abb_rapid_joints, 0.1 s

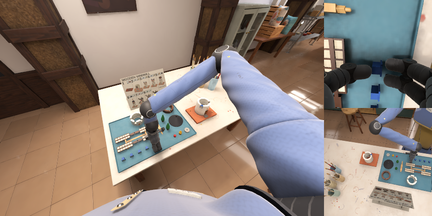R joints 91 12 -119 124 -65 -15 -5, 478 35 26, 0 0 -100, -91 -41 0, 20, tips 0 -22 158, 15 21 160, -15 21 160. Torso joints 728. Base. Head -3 47. Camera 137 -7 783, 68 -3 -74, -5 -100 0
MoveAbsJ [91.1,11.9,-118.8,123.9,-65.5,-14.7,-5.5], vmax, fine, tool0;
g_MoveTo 20.5;
Set_thumb [0.0,-22.0,158.5];
Set_index [15.2,21.1,160.1];
Set_middle [-15.2,20.9,160.2];
Set_torso [728.2];
Set_base [0.0,0.0,0.0];
Set_head [-2.7,47.1];

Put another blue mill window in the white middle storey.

MoveAbsJ [91.0,11.8,-118.8,123.9,-65.5,-14.8,-5.4], vmax, fine, tool0;
g_MoveTo 15.2;
Set_thumb [0.0,-17.0,158.5];
Set_index [15.2,16.1,160.1];
Set_middle [-15.2,15.9,160.2];
Set_head [-2.6,47.0];
